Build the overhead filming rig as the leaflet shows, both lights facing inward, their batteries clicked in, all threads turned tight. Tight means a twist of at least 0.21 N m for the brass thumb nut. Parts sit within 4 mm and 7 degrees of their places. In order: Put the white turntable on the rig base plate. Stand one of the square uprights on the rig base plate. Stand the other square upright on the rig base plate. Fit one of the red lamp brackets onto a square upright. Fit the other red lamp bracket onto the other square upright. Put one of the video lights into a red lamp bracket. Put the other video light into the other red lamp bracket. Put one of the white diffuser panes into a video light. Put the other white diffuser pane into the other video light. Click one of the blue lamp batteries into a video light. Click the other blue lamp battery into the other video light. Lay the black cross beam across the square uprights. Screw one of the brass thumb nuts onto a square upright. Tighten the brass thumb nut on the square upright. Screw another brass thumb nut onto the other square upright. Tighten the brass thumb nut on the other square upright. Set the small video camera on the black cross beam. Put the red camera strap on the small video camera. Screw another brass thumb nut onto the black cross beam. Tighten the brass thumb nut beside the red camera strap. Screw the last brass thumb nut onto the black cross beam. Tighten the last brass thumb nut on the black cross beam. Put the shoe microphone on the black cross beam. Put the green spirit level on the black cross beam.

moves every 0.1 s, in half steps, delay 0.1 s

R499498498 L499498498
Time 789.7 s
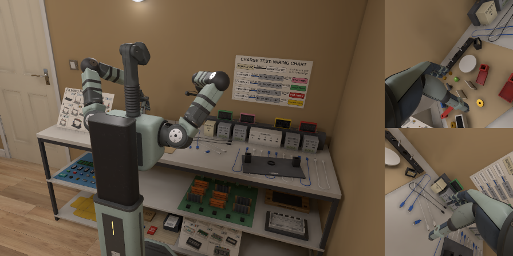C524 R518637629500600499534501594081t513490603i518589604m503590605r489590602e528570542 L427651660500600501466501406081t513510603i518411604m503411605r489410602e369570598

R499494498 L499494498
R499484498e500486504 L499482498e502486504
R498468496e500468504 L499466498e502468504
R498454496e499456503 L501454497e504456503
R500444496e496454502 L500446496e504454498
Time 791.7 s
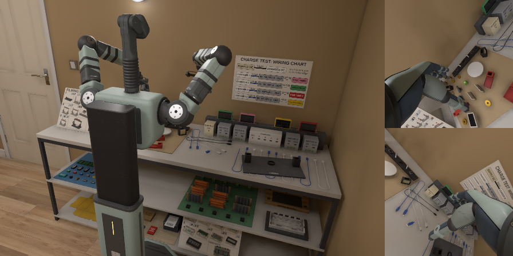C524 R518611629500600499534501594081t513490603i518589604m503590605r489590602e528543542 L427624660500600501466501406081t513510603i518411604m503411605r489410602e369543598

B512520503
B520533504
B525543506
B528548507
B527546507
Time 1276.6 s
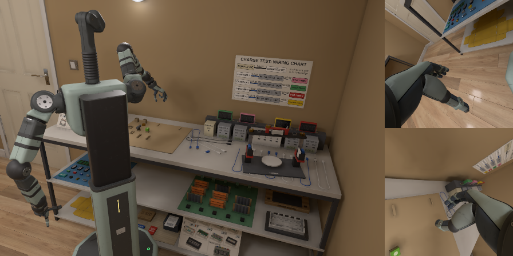C524 R445650712500600500596500527041t513513604i520566606m506567605r492534555e403557652 L304772542500600500556500417081t513510603i518411604m503410605r489410602e319660497

R473534516500430500500e494506502
R473534516500428500500e504508507
R473534516502430501500
R473534516502430501500
R471534514502430499500
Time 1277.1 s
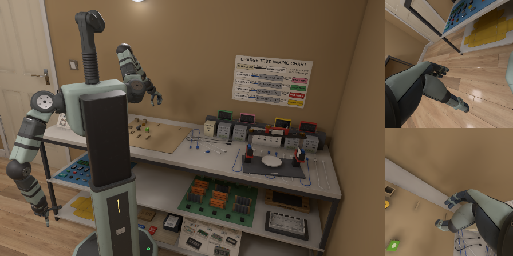C524 R436660717500600500555500584041t513513604i520566606m506567605r492534555e403559653 L304772542500600500556500417081t513510603i518411604m503410605r489410602e319660497

R471534514500428500500
R471536516500428500500
R472536518502430499500
R469538517500430500500
R469538515501428502500
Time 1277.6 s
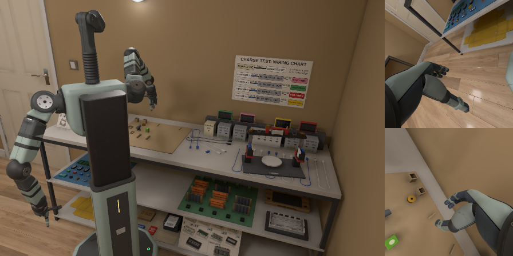C524 R429669721501600500499500600041t513513604i520566606m506567605r492534555e410564659 L304772542500600500556500417081t513510603i518411604m503410605r489410602e319660497

R469538515501428502500
R469538515500428500500
R467540517502428499500
R467542517502430499500
R467542515500432500500
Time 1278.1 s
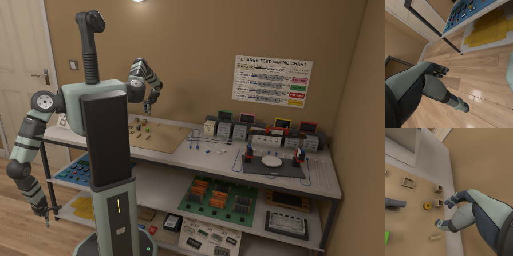C524 R420680726500600500438500578041t513513604i520566606m506567605r492534555e421580667 L304772542500600500556500417081t513510603i518411604m503410605r489410602e319660497

R470542512500438500500
R474540509501444502500
R476536511501452502500e560606492
R482532509501466502500e555598483
R488528510502480501500e538594479
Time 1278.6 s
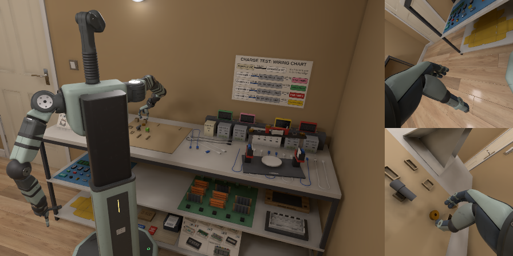C524 R413692729500600499407500537041t513513604i520566606m506567605r492534555e433606669 L304772542500600500556500417081t513510603i518411604m503410605r489410602e319660497

R493526506e517574481
R497522503502498499500e504546486
R498512501
hold
hold
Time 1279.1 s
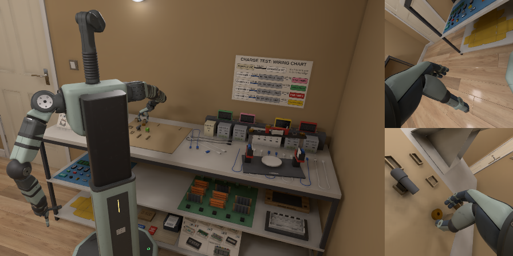C524 R412698731500600500405500531041t513513604i520566606m506567605r492534555e438621665 L304772542500600500556500417081t513510603i518411604m503410605r489410602e319660497

hold
hold
hold
R497498497
hold
hold
R499496498
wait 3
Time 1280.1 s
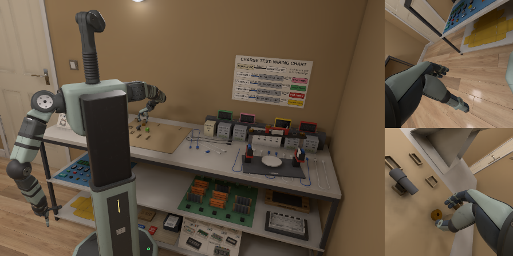C524 R411697731500600500405500531041t513513604i520566606m506567605r492534555e438621665 L304772542500600500556500417081t513510603i518411604m503410605r489410602e319660497

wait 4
R501498498
hold
hold
hold
R503512495
R503526495
R503530497
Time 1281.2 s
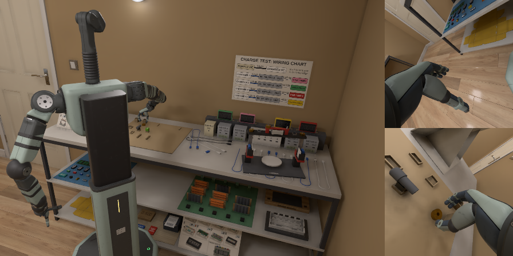C524 R412698731500600500405500531041t513513604i520566606m506567605r492534555e438622665 L304772542500600500556500417081t513510603i518411604m503410605r489410602e319660497

R501526498
hold
R499504496
hold
R499498498
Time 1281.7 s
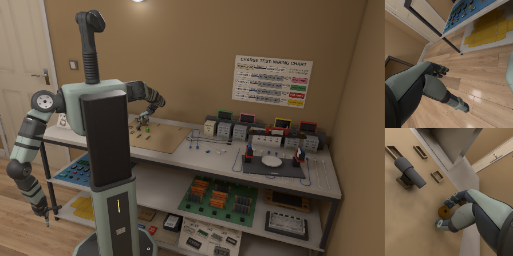C524 R412704730500600500405500531041t513513604i520566606m506567605r492534555e438627663 L304772542500600500556500417081t513510603i518411604m503410605r489410602e319660497

hold
hold
Rt500502500i500498500m500498500
Rt500506500i500494500m500495500
Rt500509500i500491500m500491500
Rt500510500i500494500m500490500
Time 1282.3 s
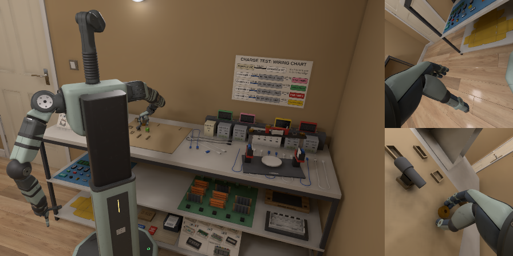C524 R412704731500600500405500531034t513516604i520562606m506563605r492534555e438627663 L304772542500600500556500417081t513510603i518411604m503410605r489410602e319660497

Rt500503500i500494500m500495500
Ri500499500m500498500
Rt500505499i499495499m499496499r500500499
Rt501514496i499493498m499493497r500500497
Rt501514496i499493498
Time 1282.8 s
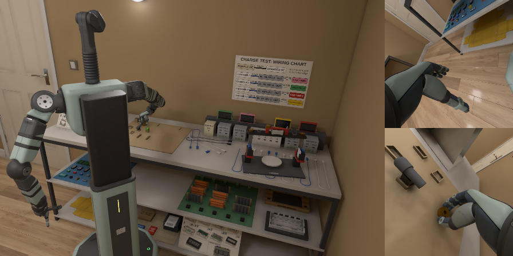C524 R412704731500600500405500531023t513521604i520557606m505556605r492534555e438627663 L304772542500600500556500417081t513510603i518411604m503410605r489410602e319660497

Rt501515496i499492498m500493497r500500498
Rm500493498r500500498
Rr500500498
Rr500500498
R499494498
R498476494r500500498
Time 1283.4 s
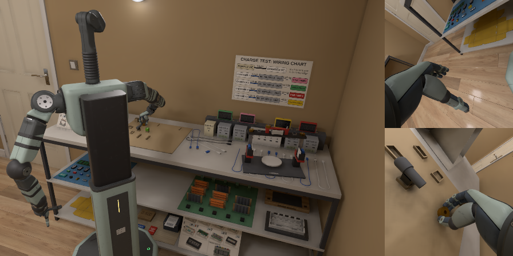C524 R412704731500600500405500531021t513522604i520556605m505556605r492534551e438627663 L304772542500600500556500417081t513510603i518411604m503410605r489410602e319660497

R497458490
R497454482t501515496i499492498r500501498
R498458480t501517495i499491497m500492497
R505458480t501519494i499490497m500491496r500501499
R507458481t501520494i498489497m500490496r500501499
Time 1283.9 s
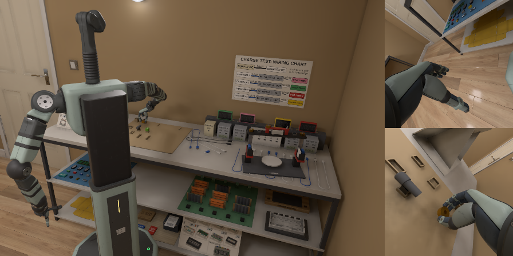C524 R412696728500600500405500531021t513522604i520556605m505556605r492535548e436615667 L304772542500600500556500417081t513510603i518411604m503410605r489410602e319660497

R505458482t501517495i498491498m500492497
R503446474t501514496i498493498m500494498
R503420460i499493498
R505412457t501515496i499492498m500493498
R504428463t501517495i499491497m500492497
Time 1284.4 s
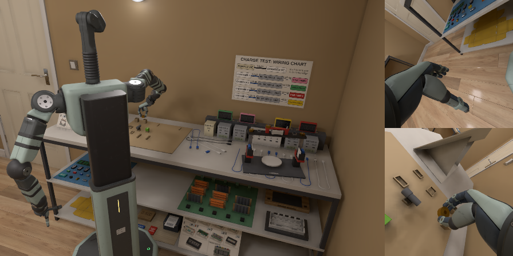C524 R413682723500600500405499532021t513522604i520556605m505556605r492536547e428593669 L304772543500600500556500417081t513510603i518411604m503410605r489410602e319660497

R502458479t502519494i498490497m499491496
R502484491t502520493m499490496
R501498498t502517495i498491498m500492497
Rt501514496i499493498m500494498
hold
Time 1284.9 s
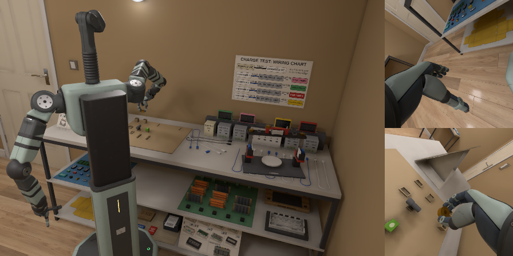C524 R413672718500600500405500532020t513523604i520556605m505555605r492536547e425583668 L304772542500600500556500417081t513510603i518411604m503410605r489410602e319660497

B497498498
B490492490
B479484479
B467475468
B458469460
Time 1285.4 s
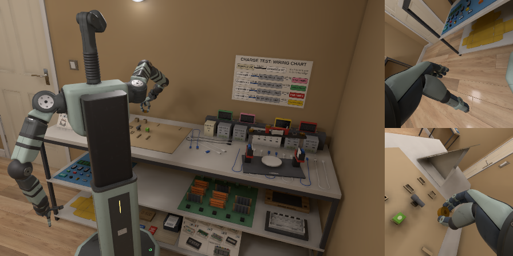C524 R426672715501600500406501535021t513523604i520556605m505556605r492536547e440582662 L310772544501600500552500415081t513510603i518411604m503410605r489410602e326660497

B452465454
B450464452
B450464452
B454467456
B460471462
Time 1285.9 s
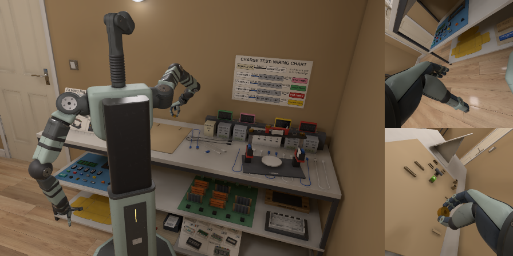C524 R478672696500600500413500549021t513523604i520556605m505556605r492536547e479582645 L337771545500600500539500408081t513510603i518411604m503410605r489410602e343660497

B470477470
B481485481
R492498502 B491493491
B496493493
B494483486
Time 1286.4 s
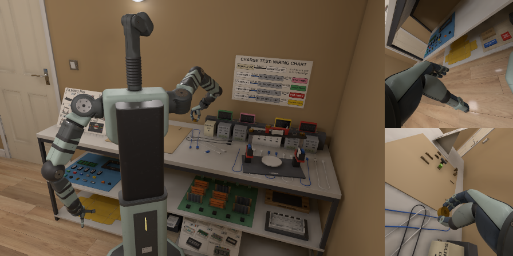C524 R509672680499600500418499557021t513522604i520556605m505556605r492536547e504582630 L353771544500600501530501405081t513510603i518411604m503410605r489410602e354660496

B489469476
B483457466
B479448459
B477443455
B477442454
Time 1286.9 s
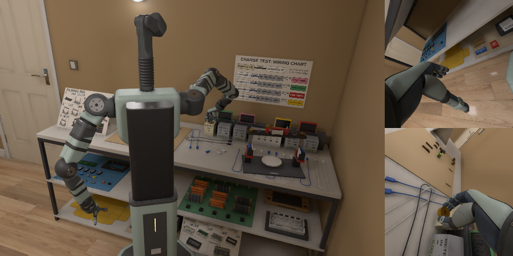C524 R541672672500600500424500565021t513523604i520556605m505556605r492536547e532583621 L373772551500600500520500402081t513510603i518411604m503410605r489410602e370660502

B478445456
B480451460
B484459467
Rt499514496i499492498 B488469476
B493482486
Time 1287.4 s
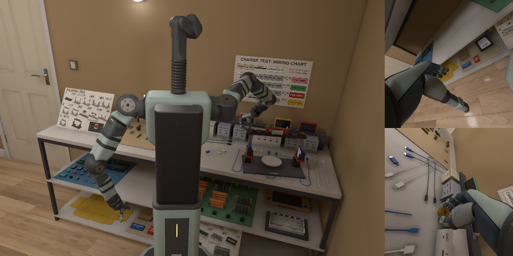C524 R592672651500600500435500576021t513523604i520556605m505556605r492536547e574582602 L407771557500600500505500400081t513510603i518411604m503410605r489410602e396660510

hold
hold
hold
hold
Rt502514497
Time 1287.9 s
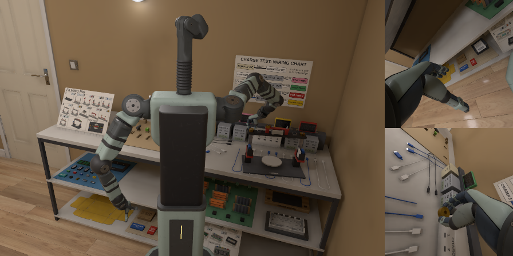C524 R597671648500600500437500577021t511523604i520556605m505556605r492536547e581582599 L411772558501600500503500400081t513510603i518411604m503410605r489410602e400660511

hold
hold
hold
hold
hold
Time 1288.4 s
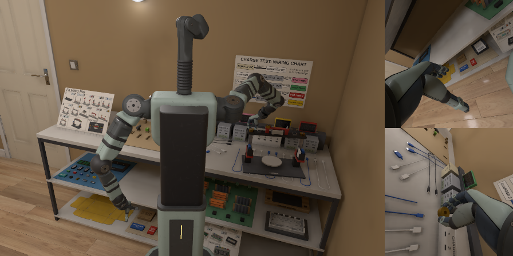C524 R599672647500600500437500577021t512522604i520556605m505556605r492536547e581583599 L412772557500600500503500400081t513510603i518411604m503410605r489410602e401660511

hold
Re514488488
Re528478475
R500496497e537474466
Re538478464
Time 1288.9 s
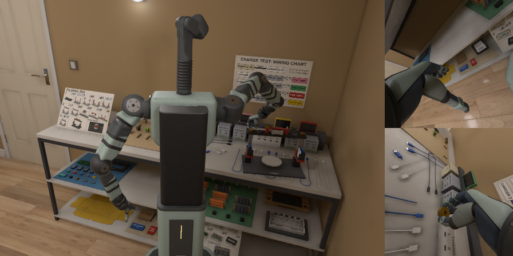C524 R599672647500600500437500577021t512522605i520556605m505556605r492536547e584580596 L412772558500600500503500400081t513510603i518411604m503410605r489410602e401660511

Rt503514496e536482463
Re538488461
R499498499e536492460
Re536498460
Re535504461
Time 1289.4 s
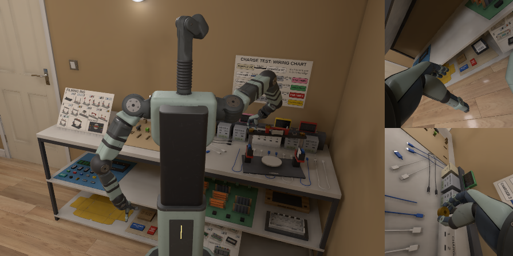C524 R599672647500600500437500577021t513522605i520556606m505556605r492536547e596576584 L412772557500600500503500400081t513510603i518411604m503410605r489410602e401660511

Re535510461
Re532514464
R504490490500498500500
R514478475501494499500t500514496
R529458453501488499500
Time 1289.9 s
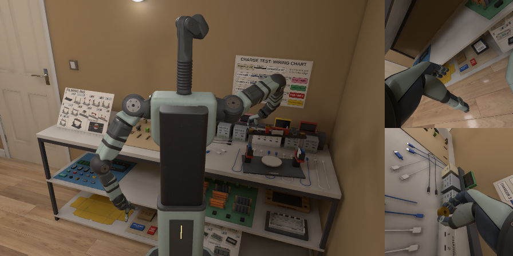C524 R599671646499600500436500577021t513522605i520556606m505556605r492536547e602578577 L412772557500600500503500400081t513510603i518411604m503410605r489410602e401660511

R542440433500480500500
R550428421500472500500t501515495i498491497
R554422417499464499500t501517494i498490497m501492497
R555420415497456500500t501519494i498489497m500491497
R557422416497448500500t501520493
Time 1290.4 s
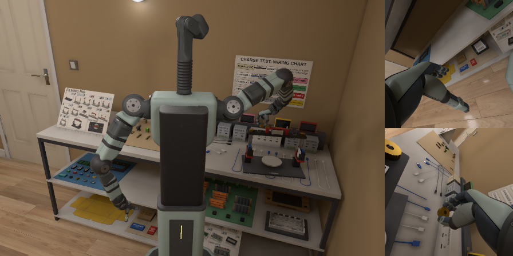C524 R610656630500600501422499562021t513523604i520556605m505556605r492536547e605568564 L412772557500600500503500400081t513510603i518411604m503410605r489410602e401660511

R555426418499440499500t502520493
R554430419499434499500
R550442427497432500500
R546456434497432500500
R541470440497432500500m500490496e500512518
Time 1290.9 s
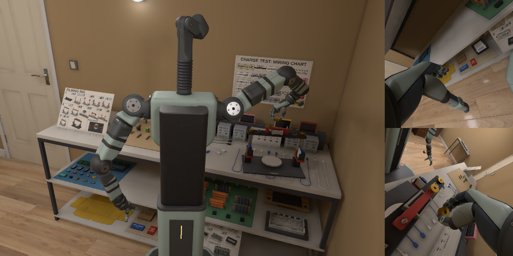C524 R624638610499600500401499513020t512523604i520556606m505556606r492536547e605565559 L412772557500600500503500400081t513510603i518411604m503410605r489410602e401660511

R536486449497436500500e494508524
R528498460499446499500e497512524
R518508471499464499500
R510516482499480499500t501516495i499490497m500492497
R504520490t501513496i499491497m501493497
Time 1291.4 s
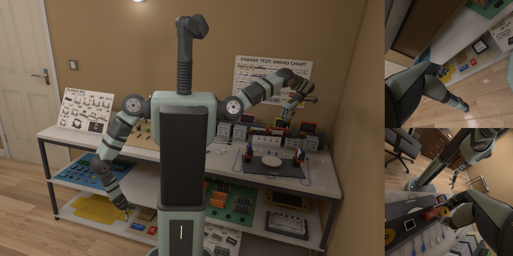C524 R633635598499600499407498463020t513523604i520556606m505556605r492536547e605569563 L412772557500600500503500400081t513510603i518411604m503410605r489410602e401660511

R500516497
R497506497
Ri499492498m500494498
hold
hold
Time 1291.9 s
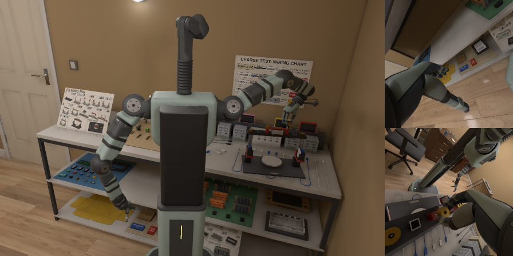C524 R634639597499600498408498460021t512522604i520555605m506556605r492536547e606570564 L412772557500600500503500400081t513510603i518411604m503410605r489410602e401660511

hold
hold
hold
R499506499500500503500
R497512497499500504500
R497514497
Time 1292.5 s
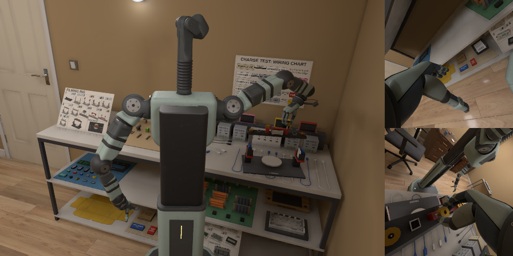C524 R634640597498600498408497460021t512522604i520555605m506556605r492536547e606571564 L412772557500600500503500400081t513510603i518411604m503410605r489410602e401660511

R499514499
R499514499
R497512497
hold
hold
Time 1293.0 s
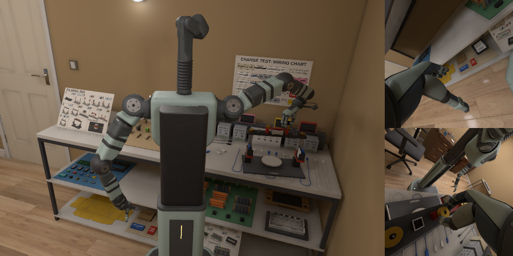C524 R634644597497600498408496460021t512522604i520555605m506556605r492536547e607574565 L412772557500600500503500400081t513510603i518411604m503410605r489410602e401660511

Rt503517495i498491497m499493497
Rt503519494i498490497m499492497
Rt503521494m499491497
Rt503521493
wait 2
R497498497503516497500
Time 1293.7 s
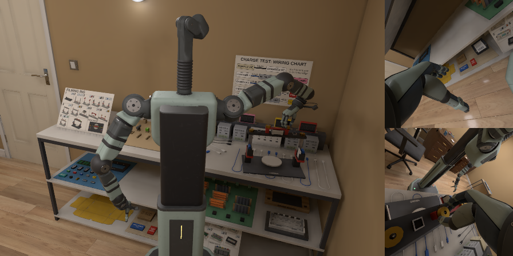C524 R634644597497600498408496460020t512522604i520555605m505555605r492536547e607574565 L412772557500600500503500400081t513510603i518411604m503410605r489410602e401660511

R497498497505536494500
R496498496504568496500t502517495i498491497m500493497
R497498497501594499500t502514496i498492498m500494498
R497498497500586500500t502516496
R498498496500566500500t502515496i499493498
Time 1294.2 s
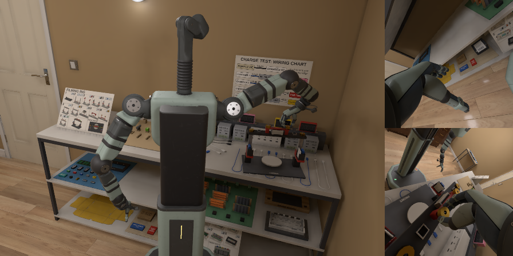C524 R634644597500600500401500513021t513522604i519555605m505555605r492536547e608569556 L412772557500600500503500400081t513510603i518411604m503410605r489410602e401660511

R499500499500554500500
R499498499500552500500t503517495i499492497m500493497
R499498499500568500500t503519494i499490497m500492497
R499500499500592500500t503521493i498489497m500491496e468452514
R497498497501608501500e450440541
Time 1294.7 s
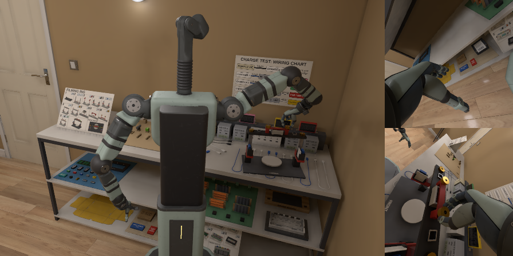C524 R634644597500600500425501566020t513522604i520555605m505555605r492536547e607563548 L412772557500600500503500400081t513510603i518411604m503410605r489410602e401660511

R497498497501614501500e435440568
R497498500500614503500e425450589
R497498500499614501500
R497498500500614500500e415456561
R497498497500614500500
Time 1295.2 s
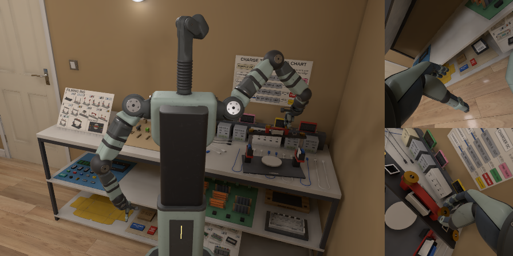C524 R634644597499600500519500598021t513523604i519556605m505556605r492536547e590549564 L412772558500600500503500400081t513510603i518411604m503410605r489410602e401660511

R499498499500612500500
R499498499497608500500
R499498499497606500500
R499498499500606500500e409520568
R499498499500608500500
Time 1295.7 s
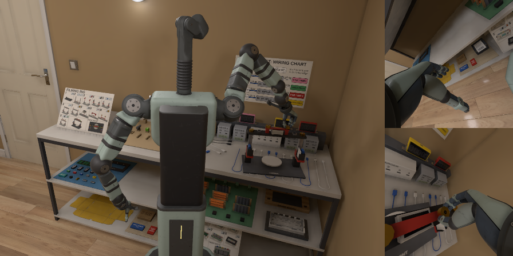C524 R634644597500600500593500537021t513523604i519556606m505556605r492536547e565545582 L412772558500600500503500400081t513510603i518411604m503410605r489410602e401660511

R499498499499612501500
R499498499499616501500
R500498500500618500500
R499498499500616500500t501520493i499488496m500491497
R500498497500614500500
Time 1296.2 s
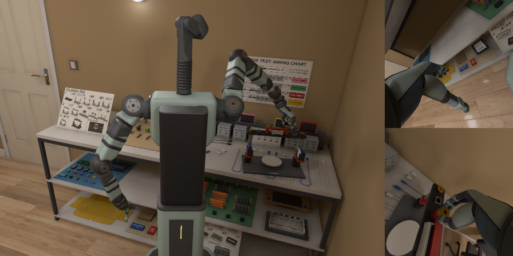C524 R634643597500600500579500438021t513523604i519556606m505556605r492536547e556553593 L412772558500600500503500400081t513510603i518411604m503410605r489410602e400660511

R500498497500614500500
R500498497499616501500
R500498497500614503500
R500496497501614501500
R498496496501614501500
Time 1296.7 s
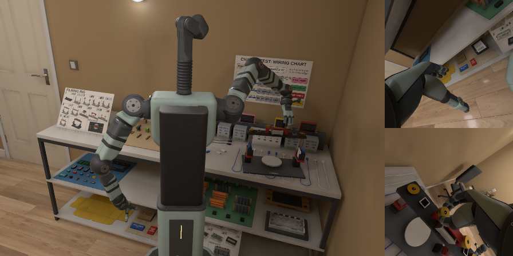C524 R634644597500600500486500401020t511523604i520555605m506556605r492536547e575562592 L412772557500600500503500400081t513510603i518411604m503410605r489410602e400660511

R498496496501614501500
R497496497501598501500
R497496497500554500500
R497496497500516500500t505520494i498489497m499490496
hold
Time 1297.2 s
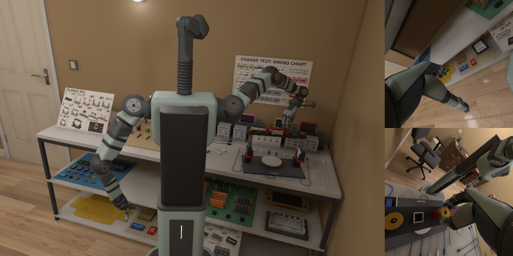C524 R634644597500600500421500439020t511523604i520555605m506556606r492536547e594570583 L412772557500600500503500400081t513510603i518411604m503410605r489410602e400660511

hold
R499496499500492500500t502512497i499493498m500494498
R499496499500478500500t499502500i500498500m500499500
R497494497501440499500t499499500i500500499m500501500
R498490496501404499500i500500499
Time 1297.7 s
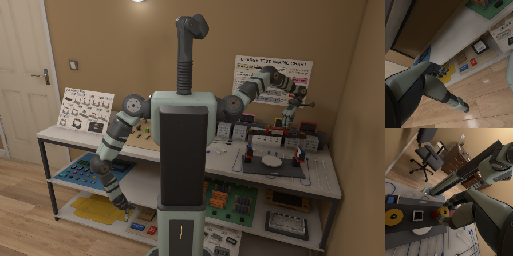C524 R634644597500600500429500430022t513522605i520557606m505557606r492536547e593570584 L412772557500600500503500400081t513510603i518411604m503410605r489410602e400660511

R499488499499384499500t499499500i500501500m501501500
R499488499499382499500t499499499
R497492497500382500500t499497499i500504500m500504499e397456528
R497494497501382499500i500503500m500503500
R497496497501384499500t500498500r500499504
